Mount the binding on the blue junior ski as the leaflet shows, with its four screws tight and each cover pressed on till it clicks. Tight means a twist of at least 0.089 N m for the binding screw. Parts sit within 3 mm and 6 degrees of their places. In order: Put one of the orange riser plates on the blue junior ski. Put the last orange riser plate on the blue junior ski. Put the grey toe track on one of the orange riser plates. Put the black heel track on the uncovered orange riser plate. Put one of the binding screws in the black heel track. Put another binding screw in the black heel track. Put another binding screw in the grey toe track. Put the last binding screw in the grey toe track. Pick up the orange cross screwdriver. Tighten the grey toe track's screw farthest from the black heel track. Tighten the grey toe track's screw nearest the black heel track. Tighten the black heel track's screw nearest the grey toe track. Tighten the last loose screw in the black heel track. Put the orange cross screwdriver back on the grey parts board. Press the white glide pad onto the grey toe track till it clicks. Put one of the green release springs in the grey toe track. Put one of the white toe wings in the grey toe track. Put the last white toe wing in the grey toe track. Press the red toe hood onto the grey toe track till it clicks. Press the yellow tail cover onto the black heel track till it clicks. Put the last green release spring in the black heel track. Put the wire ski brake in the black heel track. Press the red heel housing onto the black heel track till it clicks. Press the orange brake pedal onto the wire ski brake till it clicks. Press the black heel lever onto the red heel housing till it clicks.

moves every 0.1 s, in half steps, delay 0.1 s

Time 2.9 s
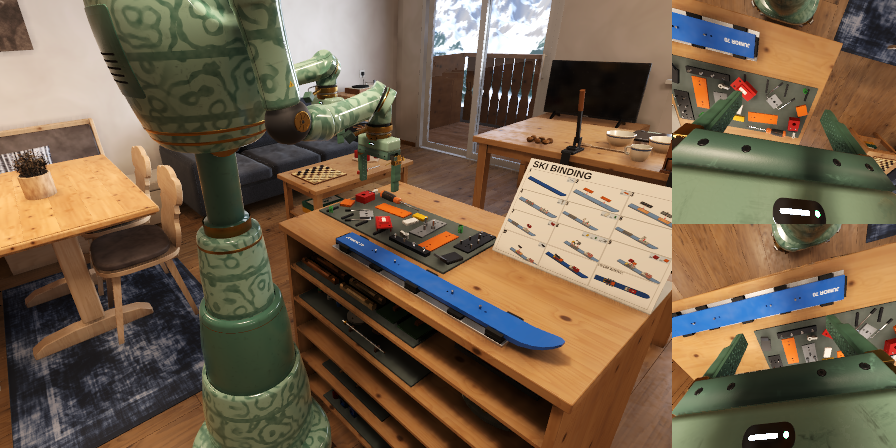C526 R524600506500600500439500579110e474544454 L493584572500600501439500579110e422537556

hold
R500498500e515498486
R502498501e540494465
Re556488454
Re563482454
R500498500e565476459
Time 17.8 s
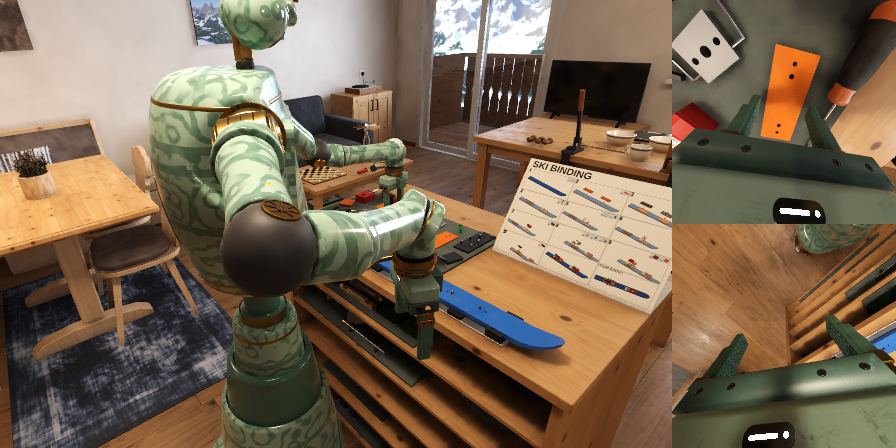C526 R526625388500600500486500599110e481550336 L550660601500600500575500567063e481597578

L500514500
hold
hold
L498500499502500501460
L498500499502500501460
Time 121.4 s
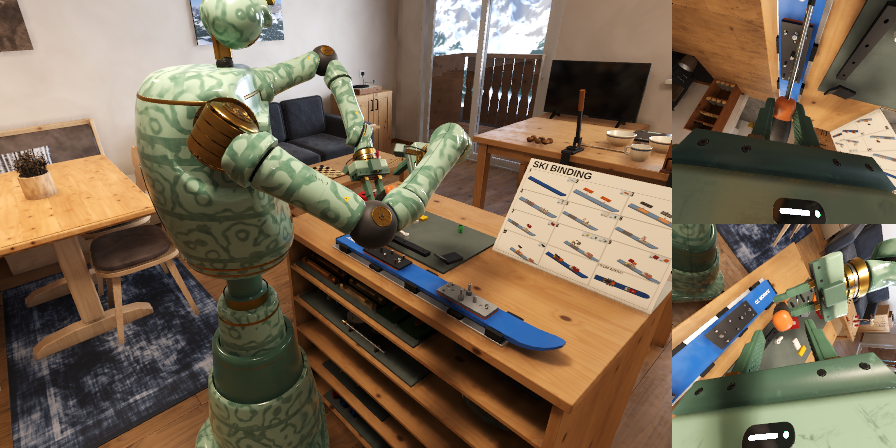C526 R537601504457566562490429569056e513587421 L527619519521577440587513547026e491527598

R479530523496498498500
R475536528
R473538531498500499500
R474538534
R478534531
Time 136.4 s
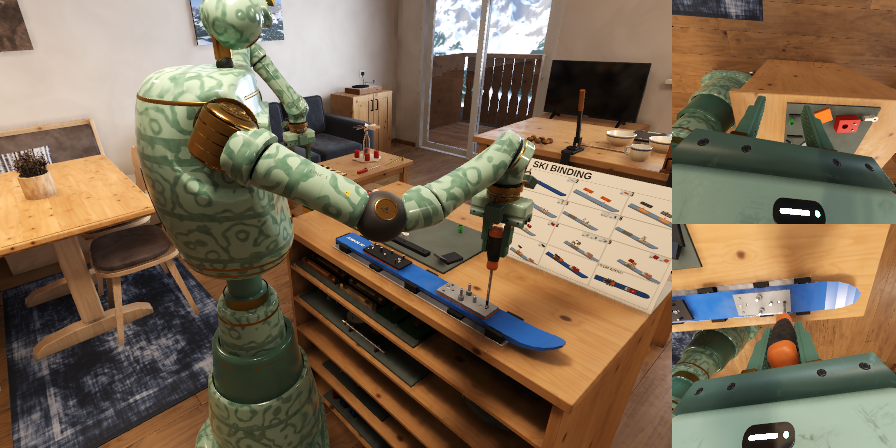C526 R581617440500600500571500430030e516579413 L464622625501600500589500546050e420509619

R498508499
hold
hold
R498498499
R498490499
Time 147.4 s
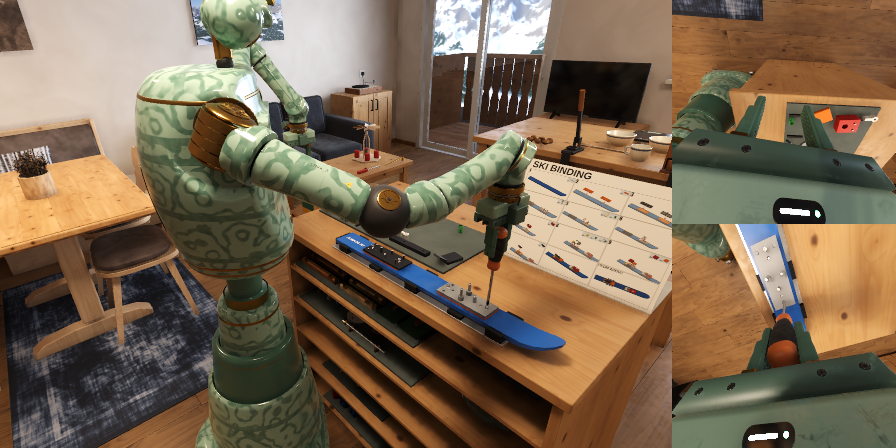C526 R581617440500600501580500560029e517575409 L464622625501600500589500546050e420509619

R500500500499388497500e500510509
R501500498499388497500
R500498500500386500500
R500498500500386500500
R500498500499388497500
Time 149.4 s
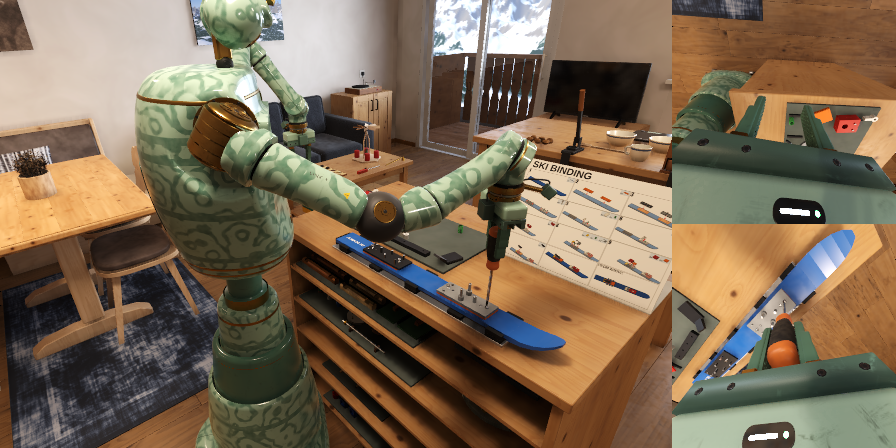C526 R581617440500600501519501402029e516580415 L464622625501600500589500546050e420509619

R499502502500476500500
R500506500
R500510500
R498508499
hold
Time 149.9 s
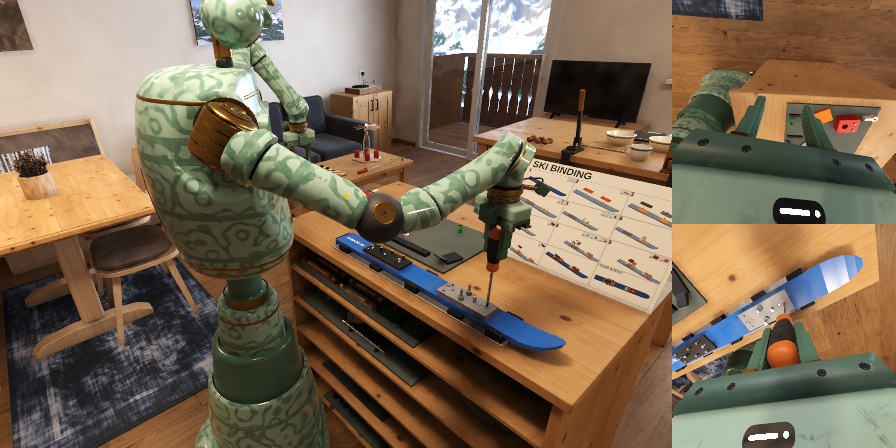C526 R581618440500600500538500408029e516581415 L464622625501600500589500546050e420509619

hold
hold
R500506500502548501500
R500506500502598501500
R500506500502616501500
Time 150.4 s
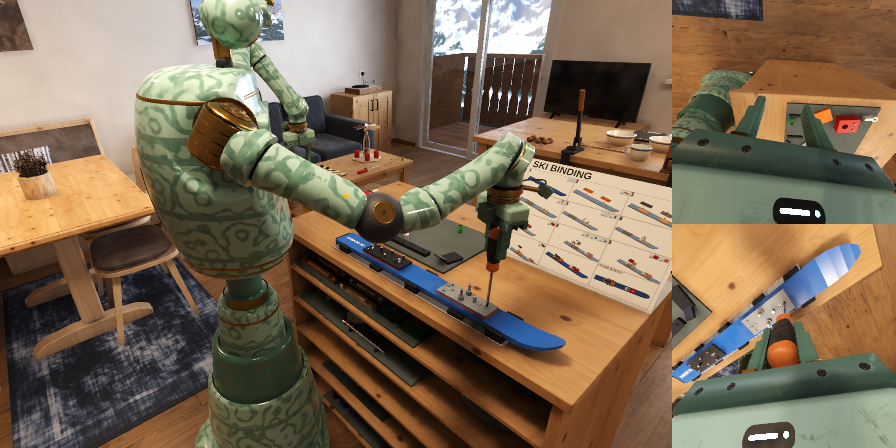C526 R581618440500600500515500401029e516581415 L464622625501600500589500546050e420509619

R500506500501618503500
R500506500501618503500e498504504
R500506500502618501500
R500506500500618500500
R500506500500620500500
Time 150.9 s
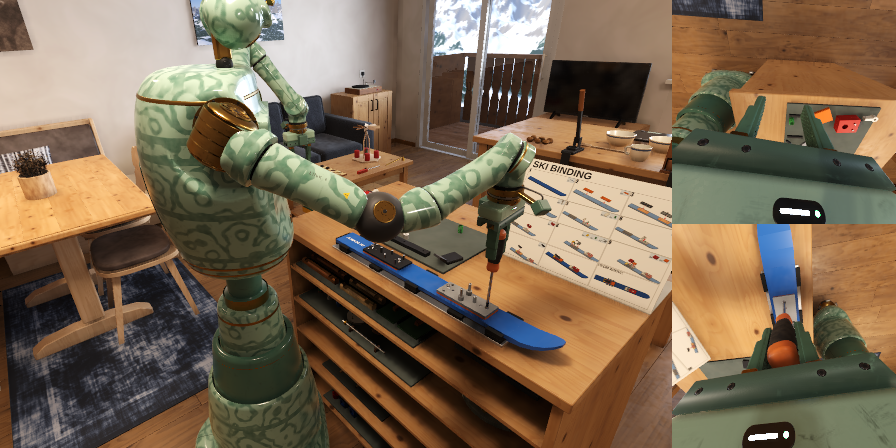C526 R581618440500600500419500442029e516580415 L464622625501600500589500546050e420509619

R501506498502620501500
R501506498502618501500
R498506499502618501500
R498506499500618500500e497506501
R498506499500618500500
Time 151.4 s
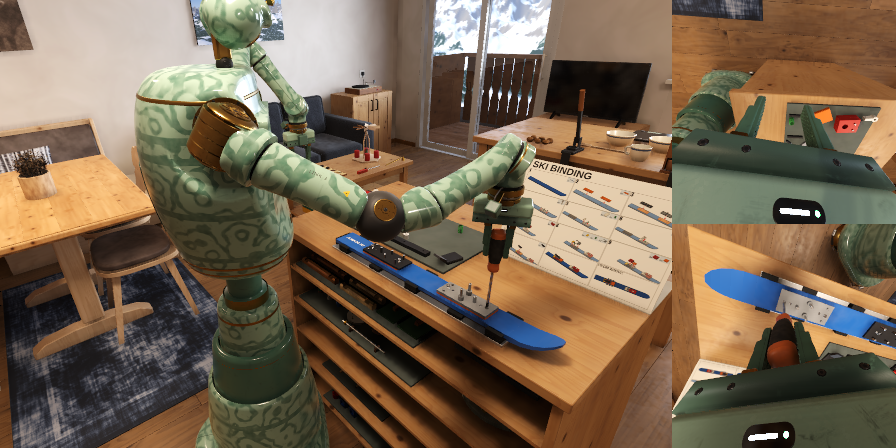C526 R581619440500600500412500547029e516579414 L464622625501600500589500546050e420509619

R499506497501618503500
R499506497502618501500
R498506499502618501500
R498506499499618502500
R498506499501618503500
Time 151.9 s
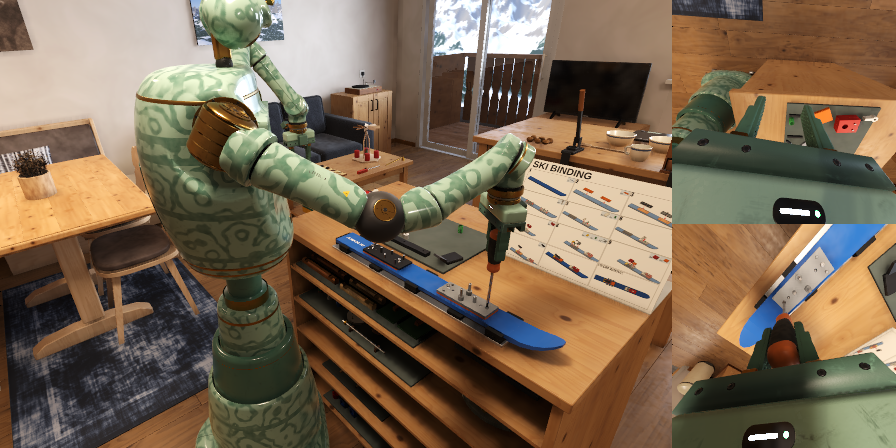C526 R581619440500600500501500600029e516579413 L464622625501600500589500546050e420509619

R498506499501620503500
R498506499500620500500e497506501
R497506501500618500500
R498506499500606500500
R500498500502554501500
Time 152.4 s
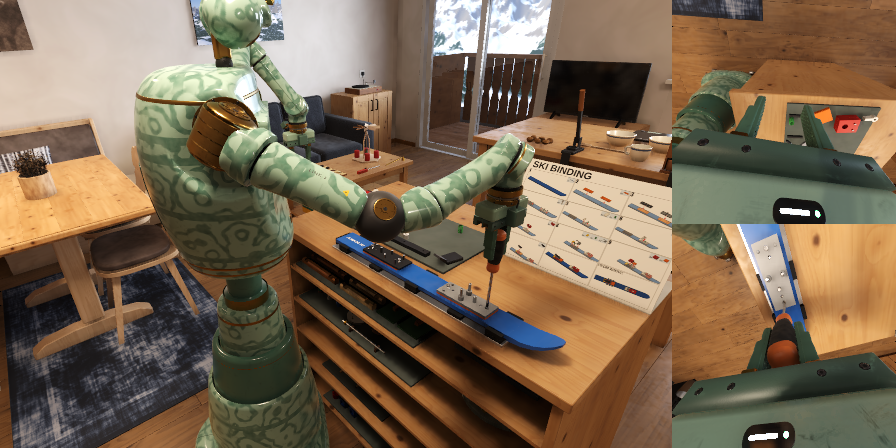C526 R581619440500600500589500545029e516579413 L464622625501600500589500546050e420509619

R500492500500492500500
R500490500500438500500
R498494499500404500500
R498498499500390500500
R501500498498386499500
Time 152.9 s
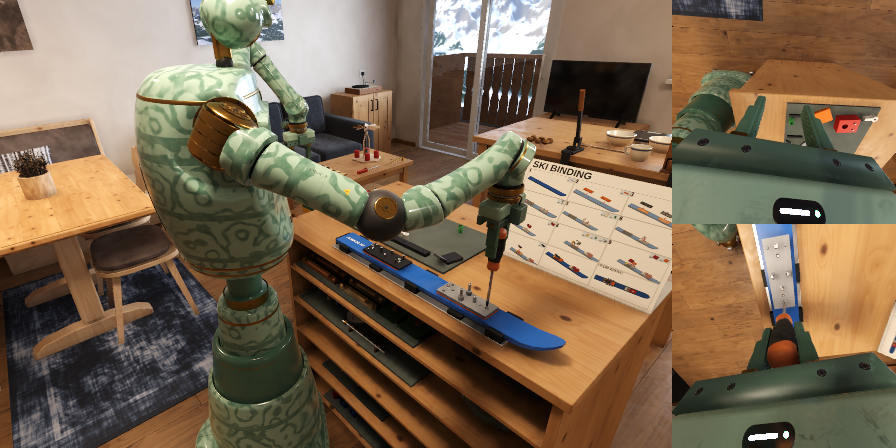C526 R581618440500600501566500575029e516578412 L464622625501600500589500546050e420509619

R501500498499388497500
R500498500501388498500e498508508
R500498500500386500500
R500500500498386499500
R500498500499388497500
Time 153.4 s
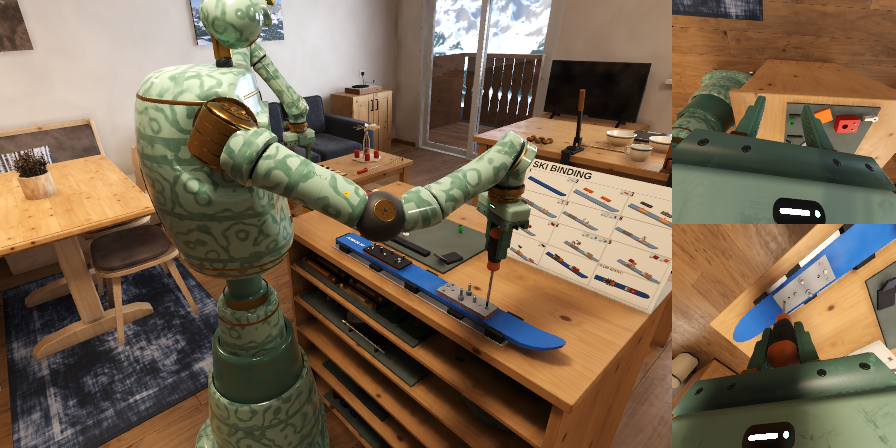C526 R581618440500600501466499594029e516579414 L464622625501600500589500546050e420509619

R500498500501388498500
R500498500500388500500
R499498502498386499500
R499498502499386497500
R499500502501388498500
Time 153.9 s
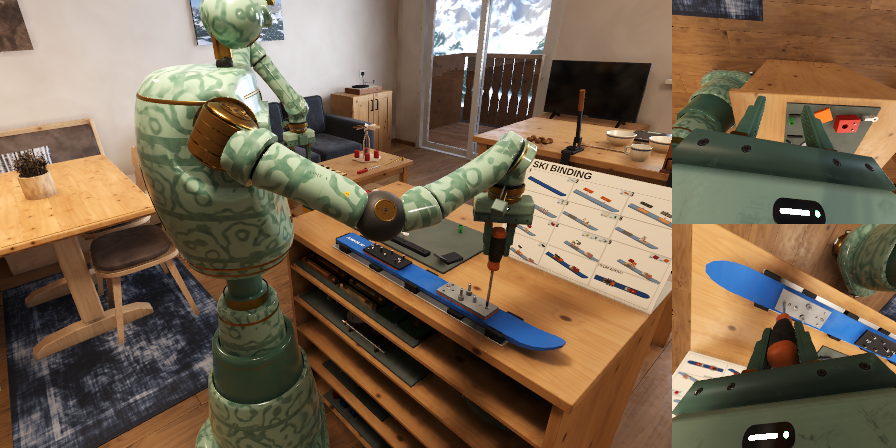C526 R581618440500600500401500515029e516579415 L464622625501600500589500546050e420509619

R500500500501388498500e500506509
R500500500499386497500
R498500499498386499500
R498498499498388499500
R497498501501388498500
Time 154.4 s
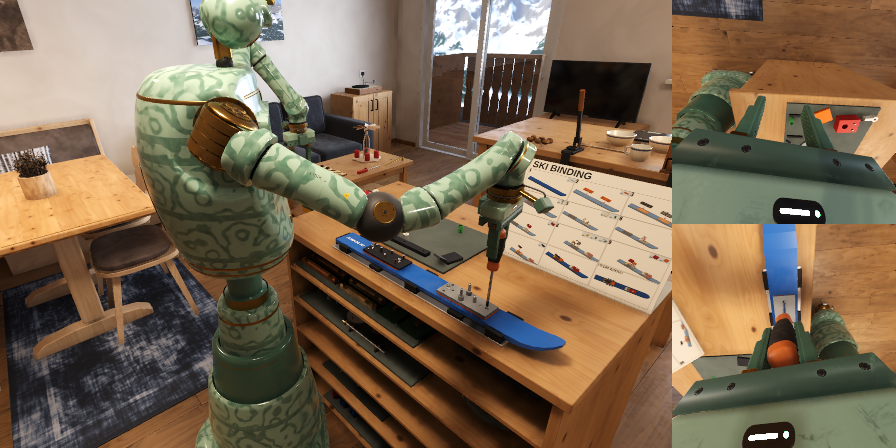C526 R581618440500600500439500421029e516580416 L464622625501600500589500546050e420509619

R497500501501386498500
R498500499500386500500
R498498499500396500500
R500498500501436498500
R500502500501476498500
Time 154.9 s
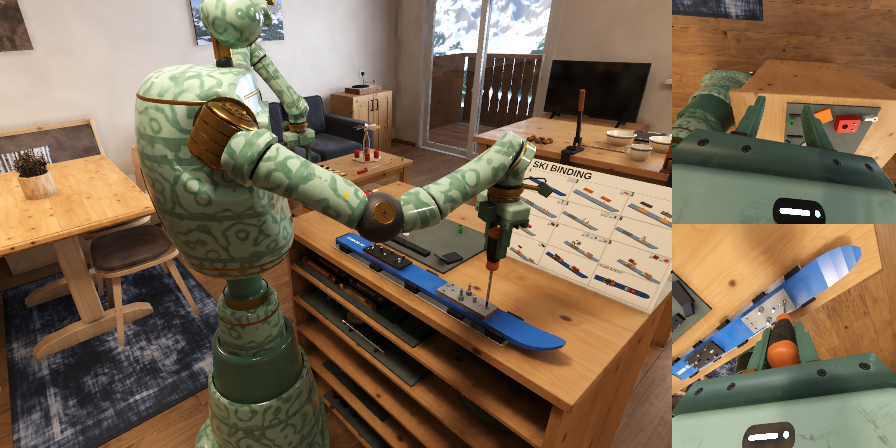C526 R581618440500600500534500406029e516581416 L464622625500600500589500546050e420509619

R498508499
R498512499e496510507
hold
hold
hold
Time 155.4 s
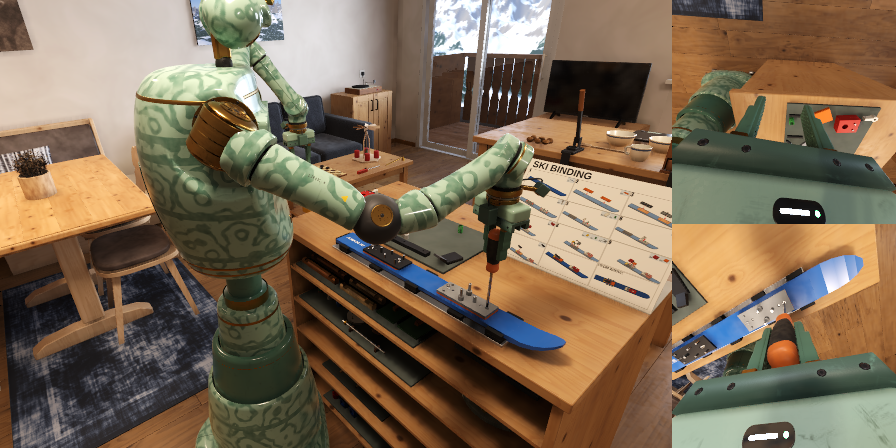C526 R581619440501600500538500408029e515582416 L464622625501600500589500546050e420509619

R500506500501550503500
R500506500501598503500
R499506502501616503500
R500506500501618503500
R500506500501618503500
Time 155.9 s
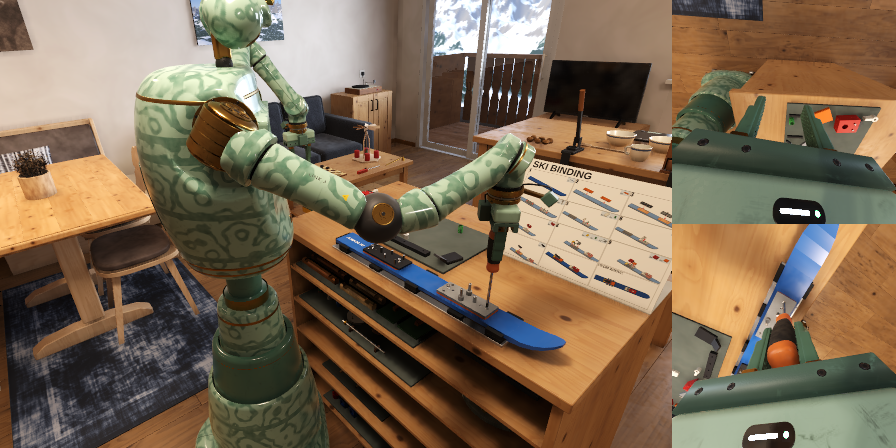C526 R581619440500600500471500404029e516581416 L464622625501600500589500546050e420509619

R500506500502618501500e498506504
R500506500500618500500
R500506500500618500500
R500506500502618501500
R500506500502618501500
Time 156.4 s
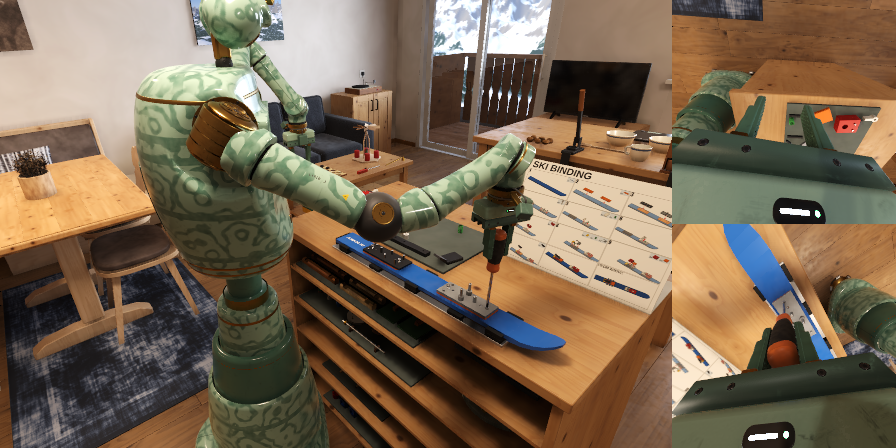C526 R582619440500600500402500482029e516581417 L464622625501600500589500546050e420509619

R500506500502618501500
R498506499500620500500
R498506499500620500500e496510503
R499506497502618501500
R499506497502618501500
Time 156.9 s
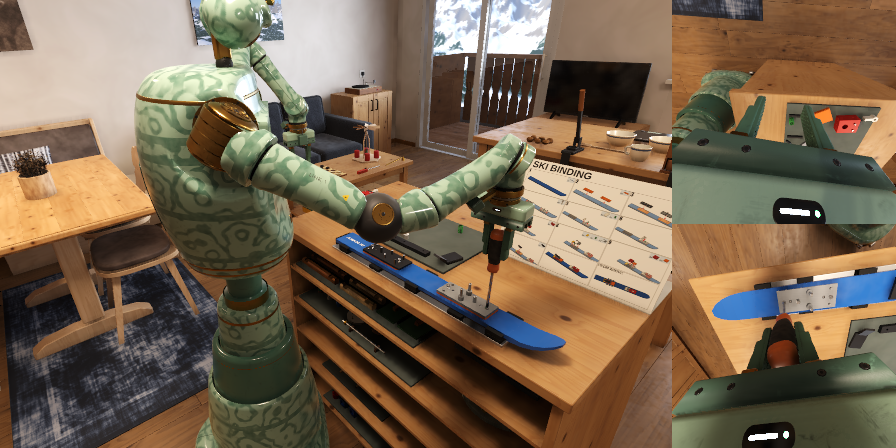C526 R581619440500600500440500580029e516582417 L464622625501600500589500546050e420509619

R498506499500618500500
R498508499499618502500
R501500498500492500500
hold
hold
